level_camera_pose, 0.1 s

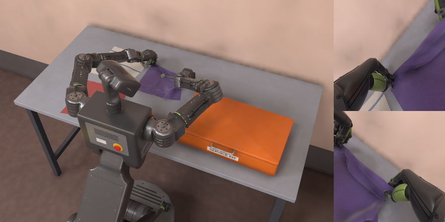R 77 1535 1633, 9 94 33, 35 -34 87, 0, tips 14 42 124, 25 50 126, 3 45 125, -13 47 122, -28 49 110. L -112 1537 1785, 17 95 27, -74 31 -60, 0, tips 12 -42 124, 21 -44 124, 4 -55 128, -13 -47 122, -28 -49 109. Base. Camera 1562, -2 74 67, 100 2 0
R519884658509594533535466587000t500500500i500500500m500500500r500500500l500500500 L472884696517595527426531440000t500500500i500500500m500500500r500500500l500500500 B500500500

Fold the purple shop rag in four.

Rt504520491i495487494m501498497r500503500l499503500 Lt505480491i499506497m500509495r500497500l499498501
